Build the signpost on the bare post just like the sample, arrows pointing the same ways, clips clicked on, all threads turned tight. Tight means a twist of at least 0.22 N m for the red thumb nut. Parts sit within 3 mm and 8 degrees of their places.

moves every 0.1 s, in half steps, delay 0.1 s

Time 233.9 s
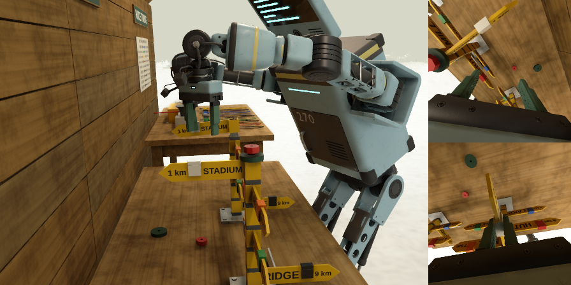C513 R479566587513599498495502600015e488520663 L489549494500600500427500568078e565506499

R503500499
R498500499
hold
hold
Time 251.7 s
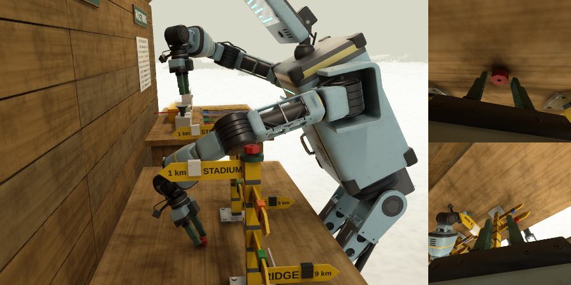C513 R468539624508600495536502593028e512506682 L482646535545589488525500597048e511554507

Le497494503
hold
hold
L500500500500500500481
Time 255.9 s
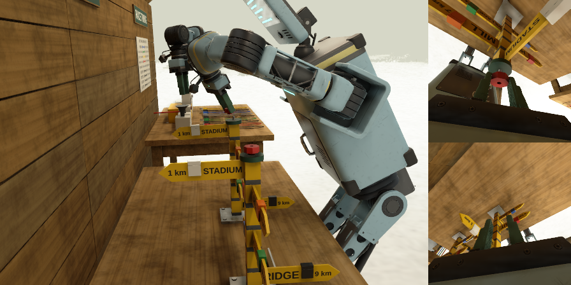C513 R468539624508600495536502593028e512506682 L511550587542589519458500591033e517500505

L515510507
L504510502
L500510500
L500510500
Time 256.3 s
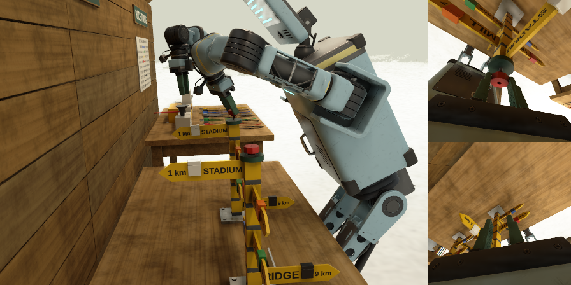C513 R468539624508600495536502593028e512506682 L513553588542589519458500591033e517500506

L500510500
L500510500
L500510500
L498508499
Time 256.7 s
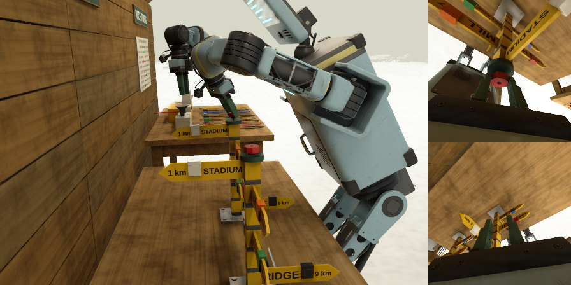C513 R468539624508600495536502593028e512506682 L513555588541589519458500591033e516501505

L500506500500500500505
hold
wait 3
L500506500500500500511
hold
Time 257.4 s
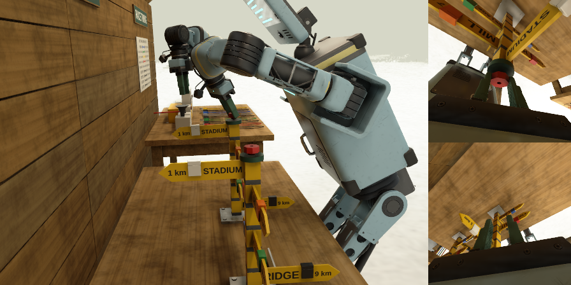C513 R468539624508600495536502593028e512506682 L513555588542589519458500591033e516502505

hold
hold
L500500500496486509500
L497502501485458524500
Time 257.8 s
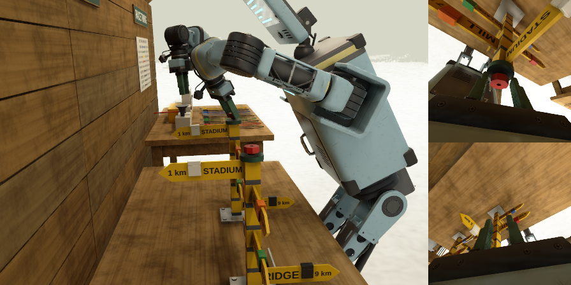C513 R468539624508600495536502593028e512506682 L513556588542589519458500591044e516502505

L498502499477438531500e535438496
L500502500472432531500e530442512
L500502500470430528500e524446533
L497500501465430524500
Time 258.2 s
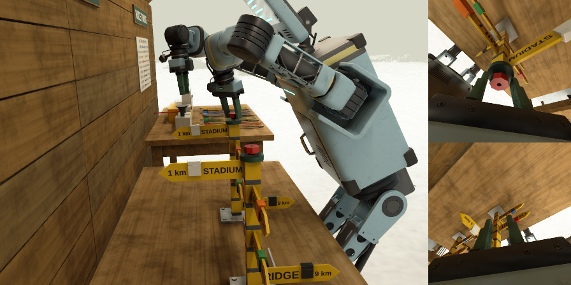C513 R468539624508600495536502593028e512506682 L513556588512598514422501563044e523488507

L498500499470446517500
L500500500485472509500
L499500497497492503485
hold
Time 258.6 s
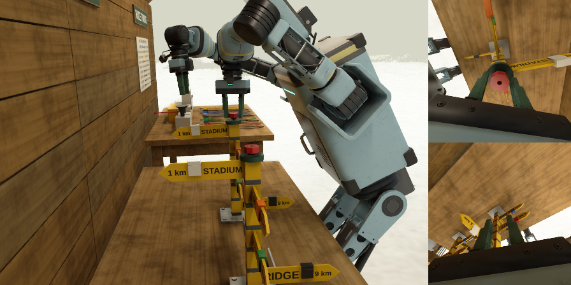C513 R468539624508600495536502593028e512506682 L513556588499600500406499535043e527481515

hold
hold
hold
hold
L500500500500546500500e479530488
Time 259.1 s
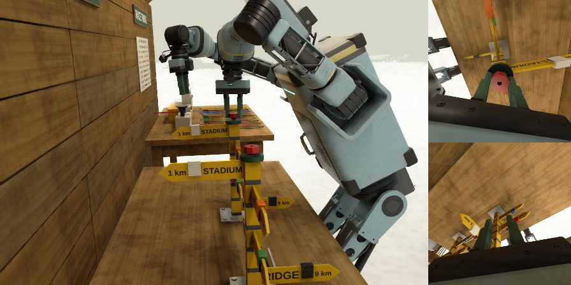C513 R468539624508600495536502593028e512506682 L513556588499600500406499535033e527481515

L500500500501590498500
L500500500501606498500
L500500500500608500500
L500500500501610498500
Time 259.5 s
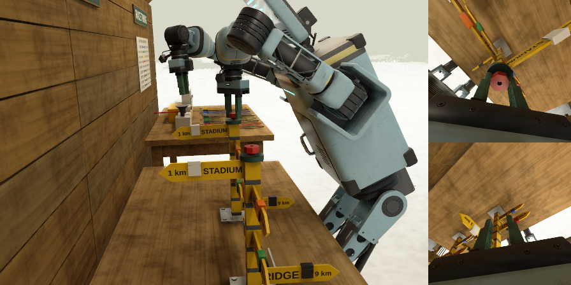C513 R468539624508600495536502593028e512506682 L513556588499600500444500583033e520491512

L500500500501610498500
L500500500501608498500e482534496
L500500500501608498500
L500500500502608501500
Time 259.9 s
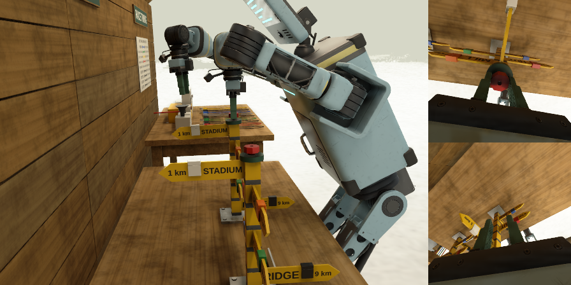C513 R468539624508600495536502593028e512506682 L513556588500600500522500597033e516499511

L500500500503608499500e487530499
L500500500501608498500
L500500500501610498500e490524498
L500500500503606499500e494516499
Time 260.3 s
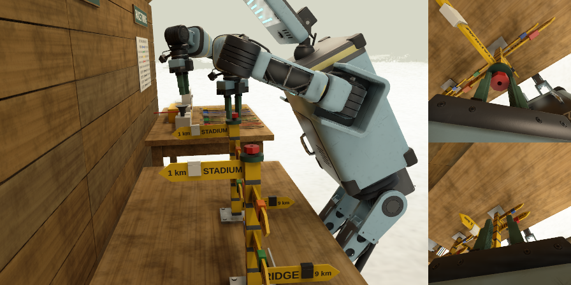C513 R468539624508600495536502593028e512506682 L513556588500600500586500552033e513505511

L500500500503606499500
L500500500501606498500
L500500500500608500500e490526507
L500500500501608498500
